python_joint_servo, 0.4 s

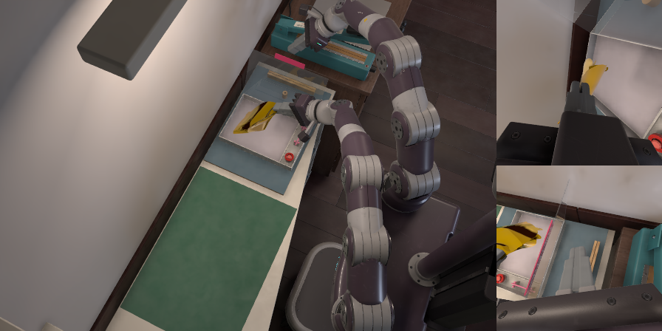R joints 47 34 16 69 -134 -56 -96, 521 -488 219, 57 26 -78, 41 -91 -1, 0. L joints -64 62 0 63 104 -50 -160, 489 -305 157, 85 -4 -52, -52 6 -85, 2. Torso joints 623. Base. Camera 249 422 1419, 18 -37 -91, -91 -42 0
right.servo_j([0.819, 0.593, 0.272, 1.211, -2.341, -0.984, -1.670])
right.gripper.move(0.000)
left.servo_j([-1.114, 1.086, 0.005, 1.095, 1.819, -0.880, -2.790])
left.gripper.move(0.002)
torso.move(0.623)
base.move(0.000, 0.000, 0.000)

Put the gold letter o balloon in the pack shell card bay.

left.servo_j([-1.128, 1.129, 0.047, 1.103, 1.796, -0.847, -2.690])
left.gripper.move(0.000)
